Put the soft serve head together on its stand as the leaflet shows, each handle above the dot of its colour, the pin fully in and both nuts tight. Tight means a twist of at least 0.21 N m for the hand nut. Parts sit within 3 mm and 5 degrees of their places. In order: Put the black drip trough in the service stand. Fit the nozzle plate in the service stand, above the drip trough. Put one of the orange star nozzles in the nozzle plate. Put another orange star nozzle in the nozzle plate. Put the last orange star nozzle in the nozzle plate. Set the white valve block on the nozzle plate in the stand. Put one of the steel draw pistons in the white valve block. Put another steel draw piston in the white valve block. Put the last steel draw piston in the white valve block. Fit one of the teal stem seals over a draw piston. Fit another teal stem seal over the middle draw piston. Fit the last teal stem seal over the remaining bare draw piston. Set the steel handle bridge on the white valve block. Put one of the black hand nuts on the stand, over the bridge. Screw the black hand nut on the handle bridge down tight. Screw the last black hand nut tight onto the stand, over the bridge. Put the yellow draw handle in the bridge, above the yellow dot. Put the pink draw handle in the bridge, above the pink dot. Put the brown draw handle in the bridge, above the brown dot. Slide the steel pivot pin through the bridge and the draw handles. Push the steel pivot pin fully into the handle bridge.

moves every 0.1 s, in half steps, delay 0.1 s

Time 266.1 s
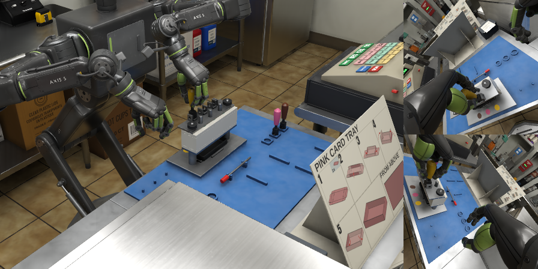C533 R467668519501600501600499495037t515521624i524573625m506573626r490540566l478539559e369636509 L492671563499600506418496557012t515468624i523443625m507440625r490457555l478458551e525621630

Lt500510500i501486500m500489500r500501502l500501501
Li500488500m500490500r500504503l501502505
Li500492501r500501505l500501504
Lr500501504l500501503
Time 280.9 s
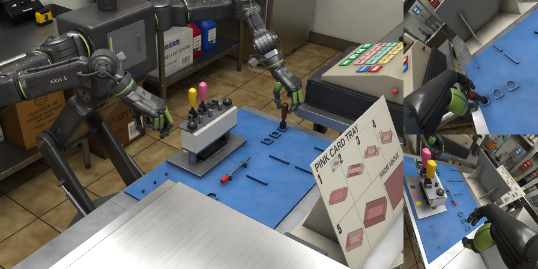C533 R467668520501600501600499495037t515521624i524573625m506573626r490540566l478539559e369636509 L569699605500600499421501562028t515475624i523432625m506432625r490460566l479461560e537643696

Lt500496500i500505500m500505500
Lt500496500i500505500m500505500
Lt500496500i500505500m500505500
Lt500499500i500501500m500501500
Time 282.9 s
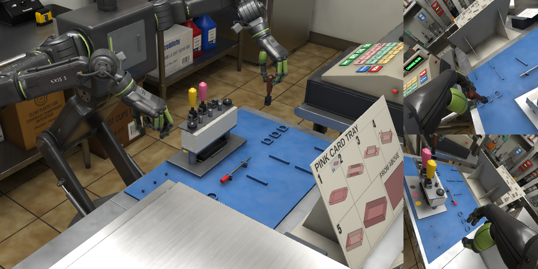C533 R467668520501600501600499495037t515521624i524573625m506573626r490540566l478539559e369636509 L552670599497600493421502562016t515470624i524438625m506439625r490458557l478458551e536633695

L411452475493500504500
L408454474493500504500
L408458474493500504500
L410464473493500504500e500466454
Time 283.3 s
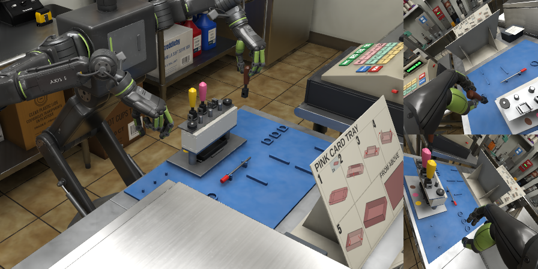C533 R467668520501600501600499495037t515521624i524573625m506573626r490540566l478539559e369636509 L532660593495599487421504561016t515470624i524439626m506439625r490458556l478458551e537626689

L415470476495500504500e498464453
L422478478495502504500e496468453
L438494484e496478461
L455510489499500503500
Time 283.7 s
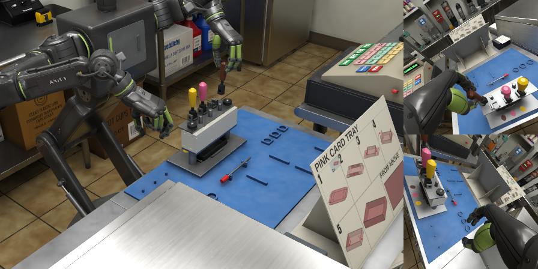C533 R467668519501600501600499495037t515521624i524573625m506573626r490540566l478539559e369636509 L514654587493598483421505562016t515470624i524439626m506439625r490458556l478458551e536619679

L475518495
L492518500498500501500
L499512503
hold
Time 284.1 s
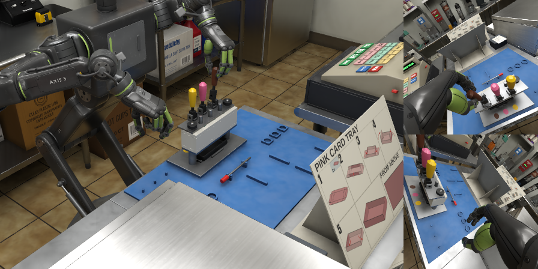C533 R467668519501600501600499495037t515521624i524573625m506573626r490540566l478539559e369636509 L510658586492598482421505561016t515470624i524439626m506439625r490458556l478458551e536618674

hold
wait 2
L500498500501502504500
L500500500
L499502503
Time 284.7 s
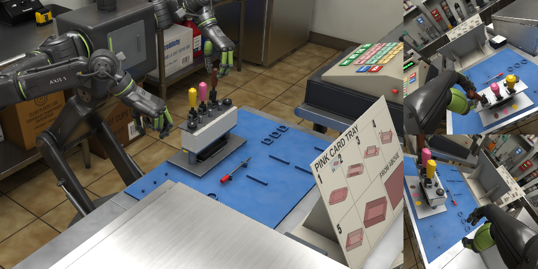C533 R467668519501600501600499495037t515521624i524573625m506573626r490540566l478539559e369636509 L510659586491598483421503562016t515470624i524439626m506439625r490458556l478458551e537619674

L499502504
L502500506
L504500507
L502500508502500499500
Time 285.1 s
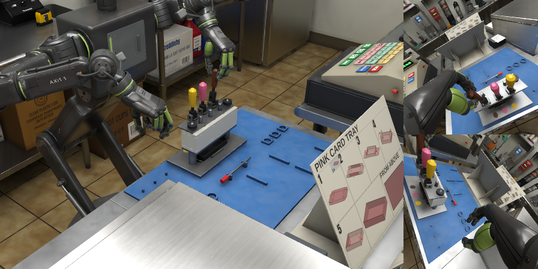C533 R467668519501600501600499495037t515521624i524573625m506573626r490540566l478539559e369636509 L510659586490598483422503562016t515470624i524439626m506439625r490458556l478458551e537620674

L499500504
L497502499503500497500
L494504495506500494500
L492502494506500494500
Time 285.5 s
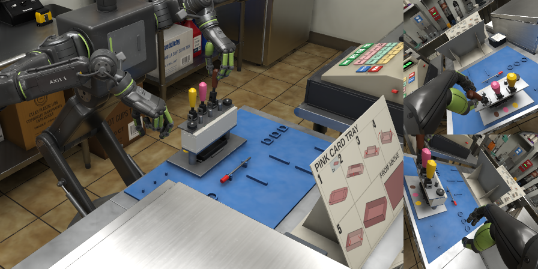C533 R467668519501600501600499495037t515521624i524573625m506573626r490540566l478539559e369636509 L510660586491598485422503562016t515470624i524439626m506439625r490458556l478458551e537620674

L492502494506500494500
L494504494508500493500
L492504494508500493500
L492504496508500493500
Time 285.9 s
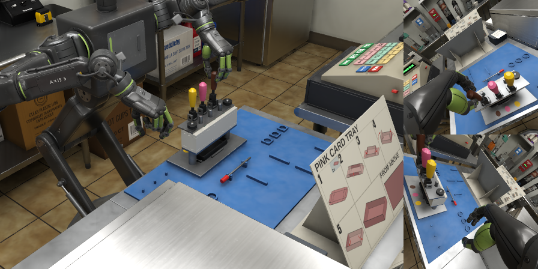C533 R467668519501600501600499495037t515521624i524573625m506573626r490540566l478539559e369636509 L509661585496599490422503562016t515470624i524439626m506439625r490458556l478458551e536617668

L492506496506500494500
L494506495506500494500
L495508497507500496500
L496508499503500497500
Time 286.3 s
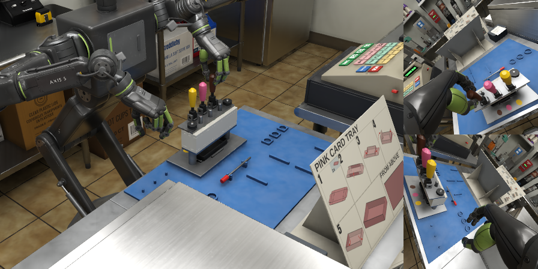C533 R467668519501600501600499495037t515521624i524573625m506573626r490540566l478539559e369636509 L508663583501600496422503562016t515470624i524439626m506439625r490458556l478458551e535615662

L499506503
L499502504500500500500
hold
hold
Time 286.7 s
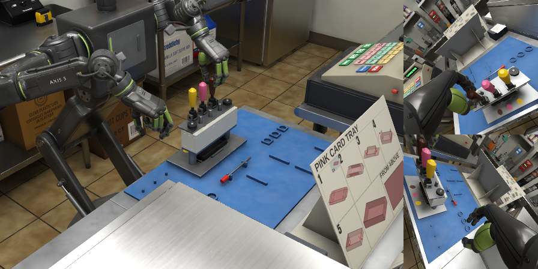C533 R467668519501600501600499495037t515521624i524573625m506573626r490540566l478539559e369636509 L507664583502600498422503562016t515470624i524439626m506439625r490458556l478458551e535615660

hold
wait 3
L499500504
hold
hold
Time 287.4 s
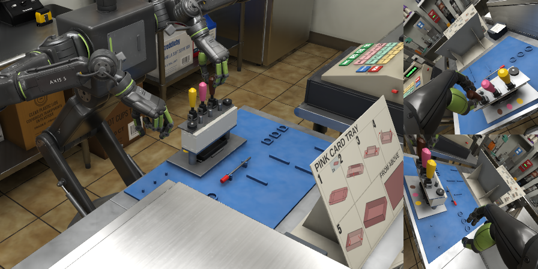C533 R467668519501600501600499495037t515521624i524573625m506573626r490540566l478539559e369636509 L507665583502600498422503562016t515470624i524439626m506439625r490458556l478458551e535615660

hold
Lt501492498i499505498m500504498
Lt500499500i500501500m500501500
Lt500502500i500498500m500498500
Lt500504500i500496500m500496500
Lt500508500i500490500m500489500r500501502l500501501
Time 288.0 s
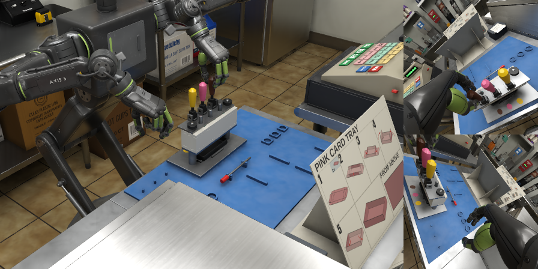C533 R467668519501600501600499495037t515521624i524573625m506573626r490540566l478539559e369636509 L507665583502600498422503562020t515472625i524437626m506437626r490458556l478458551e535615660

Lt500508500i500490500m500490500r500501504
Lt500504500i500494500m500494500l500502505
Lr500501506l500501503
hold
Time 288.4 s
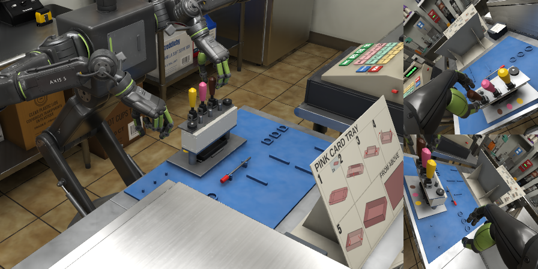C533 R467668519501600501600499495037t515521624i524573625m506573626r490540566l478539559e369636509 L507665583502600498422503562037t515479624i524427626m506427625r490459560l478460554e535616660

Lr500501505l501501503
R503494503t500505500i500496500m500495500 L499490503r500500502
R510488505500502500500 L499476503r500500502
R524492509501506502500t500502499i499500500m500499499 L501462504l500500502
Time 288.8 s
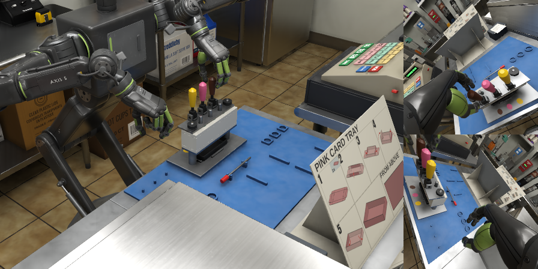C533 R467667519501600501600499494032t515523624i524571625m506570626r490540566l478539559e369636509 L507663583502600498422503562037t515479624i524427626m506427625r490460565l479461558e534615660

R541510512501510504500t501509498i499496499m500495498r500500499l500500499 L501452504
R558530518501516504500t500502500i500499500m500498500r500501500l501500500 L510454512500504500500e494480521
R571548520502522506500t500508498i500496499m500495499r500501498l501500499 L522466524500510500500
R577558520502526506500t501513497i499493499m500493498r500500497l501500497 L540482542500516500500
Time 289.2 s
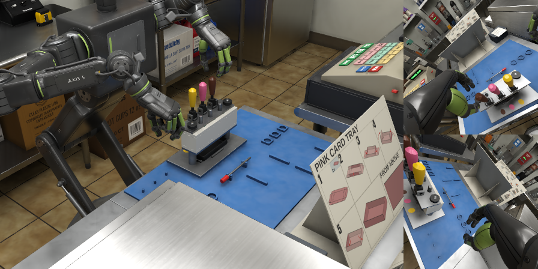C533 R477671522499600502599502485023t516529623i523568625m506566625r490540565l479539559e379634507 L509654584502600498423503564037t515479624i524427626m506427625r490460566l478461559e533611663

R580562521500528508500t500496501i500501501m500502501r500500501l500500501 L558500557501522502500
R578562522500530508500 L566512565501528502500
R578564522502532508500r500500502l500500502e603508508 L570518570502532499500
R577564520502530508500e608510517 L568520571502534499500
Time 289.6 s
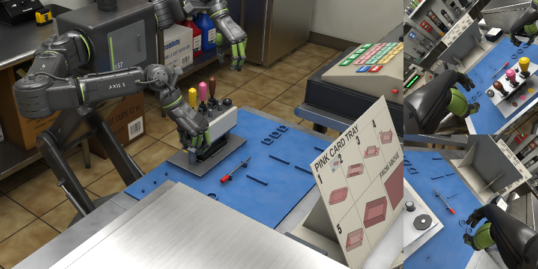C533 R495685526492600506593509464025t515528624i523568625m506567625r490540566l479539559e400635505 L521655596501600499436502577037t515479624i524427626m506427625r490460566l478461559e536619682

R577564518502528506500 L568522569501536502500
R570566516502528506500 L566524565501534502500
R559568515502524506500 L563524560502530499500
R545562511501516504500 L551526551502524499500
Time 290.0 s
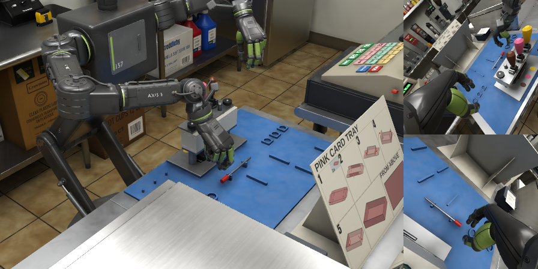C533 R511700530488599510582516446027t515526624i523568626m506568625r490540566l479539559e423639510 L536661611499600499458500591037t515479624i524427626m506427625r490460566l478461559e532632705

R525556505499510503500 L537528539502518499500
R506546500498506501500e520522511 L525526526500514500500
R499534498e510512505 L510522514499508498500
R497518499 L502516508501504497500e494500508
